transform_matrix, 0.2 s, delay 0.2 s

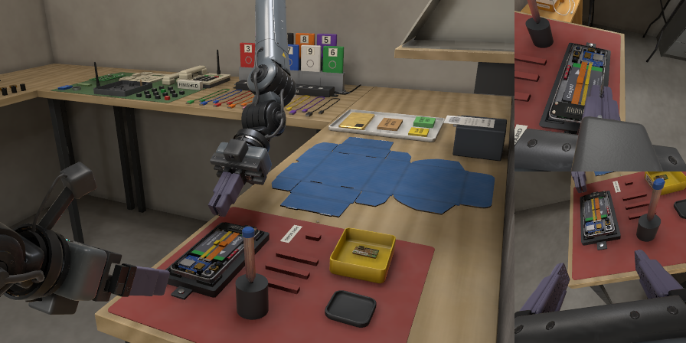R 272 -215 103, -1 82 -57, 100 0 -1, 90. L 241 55 63, 0 -86 -50, -100 0 0, 4. Base. Camera 641 -583 426, -42 83 -37, 89 45 -2
right matrix: 0.005 1.000 -0.005 0.272 0.574 0.002 0.819 -0.215 0.819 -0.007 -0.574 0.103; gripper: 0.090
left matrix: 0.003 -1.000 -0.001 0.241 -0.502 -0.001 -0.865 0.055 0.865 0.003 -0.502 0.063; gripper: 0.004
base: 0.000 0.000 0.000

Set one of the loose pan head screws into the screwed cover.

right matrix: 0.004 1.000 -0.005 0.272 0.574 0.001 0.819 -0.215 0.819 -0.006 -0.574 0.103
left matrix: 0.004 -1.000 -0.003 0.240 -0.440 0.000 -0.898 0.057 0.898 0.005 -0.440 0.049; gripper: 0.005
